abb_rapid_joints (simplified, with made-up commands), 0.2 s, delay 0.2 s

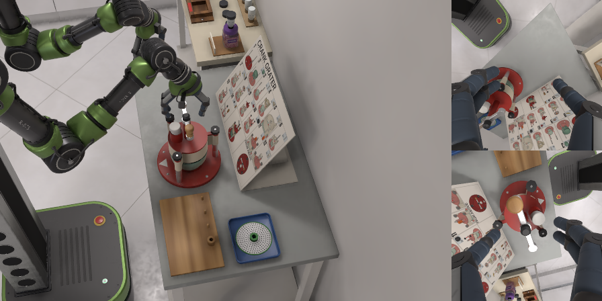R joints -29 11 105 -23 -87 -145, 518 -21 292, -6 1 -100, -98 19 6, 80, tips 0 -49 146, 12 48 147, -12 48 147. L joints -8 -4 125 -31 -93 -136, 454 223 301, 0 0 -100, 70 71 0, 80, tips 0 49 146, 12 -48 147, -12 -48 147. Torso joints 800. Base. Camera 407 -1062 1570, 13 56 -82, 98 -20 2
T_ROB_R: MoveAbsJ [-29.0,11.3,105.2,-22.6,-87.2,-144.6], v10, fine, tool0;
T_ROB_R: g_MoveTo 79.7;
T_ROB_R: Set_thumb [0.0,-49.1,145.8];
T_ROB_R: Set_index [11.5,47.7,146.9];
T_ROB_R: Set_middle [-11.5,47.7,146.5];
T_ROB_L: MoveAbsJ [-8.5,-4.3,124.6,-31.2,-93.1,-135.6], v10, fine, tool0;
T_ROB_L: g_MoveTo 79.6;
T_ROB_L: Set_thumb [0.0,48.9,145.6];
T_ROB_L: Set_index [11.5,-48.2,146.9];
T_ROB_L: Set_middle [-11.5,-47.5,146.6];
Set_torso [799.8];
Set_base [0.0,0.0,0.0];

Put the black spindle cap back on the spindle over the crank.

T_ROB_R: MoveAbsJ [-21.1,3.4,117.0,-27.9,-92.7,-139.6], v300, fine, tool0;
T_ROB_R: g_MoveTo 80.1;
T_ROB_R: Set_thumb [0.0,-48.8,145.6];
T_ROB_R: Set_index [11.5,47.5,146.7];
T_ROB_R: Set_middle [-11.5,47.6,146.7];
T_ROB_L: g_MoveTo 79.9;
T_ROB_L: Set_thumb [0.0,48.7,145.6];
T_ROB_L: Set_index [11.5,-48.3,147.0];
T_ROB_L: Set_middle [-11.5,-47.6,146.3];
Set_base [-0.1,0.0,0.0];
